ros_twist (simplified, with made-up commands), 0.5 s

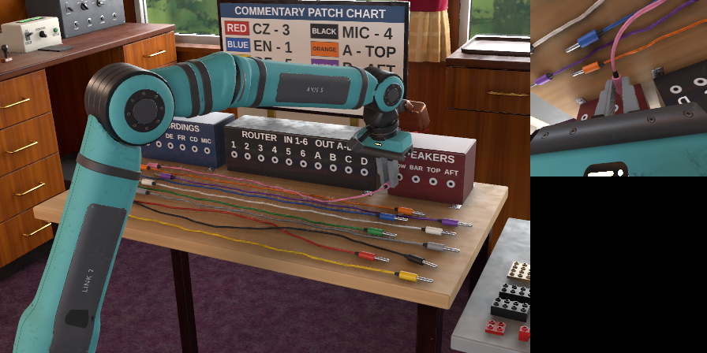R 884 -138 67, 22 2 -98, -8 100 0, 13. Camera -293 -977 648, 64 68 -36, 71 -70 -5

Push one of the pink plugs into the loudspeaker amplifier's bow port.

twist: {linear: {x: 0.008, y: 0.004, z: -0.007}, angular: {x: 0.00, y: -0.01, z: 0.25}}
gripper: {position: 0.007}
